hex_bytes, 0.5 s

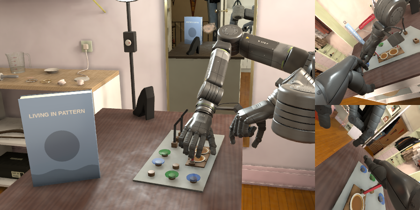R 105 494 931, -23 95 -21, -27 -27 -92, 0, tips 64 96 80, 23 81 105, 5 84 111, -13 78 106, -32 69 91. L 239 427 894, -17 98 1, 98 17 -7, 30, tips 15 -16 125, 15 -78 126, 7 -44 74, -9 -40 66, -21 -39 59. Camera 541, -1 32 95, 100 3 0

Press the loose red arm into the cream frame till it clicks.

78980983F7F47FF7FFFFF8008008008008008008008008008008008008008008007FD8057FD800800800AEA800800800800800800800800800800800800800800800
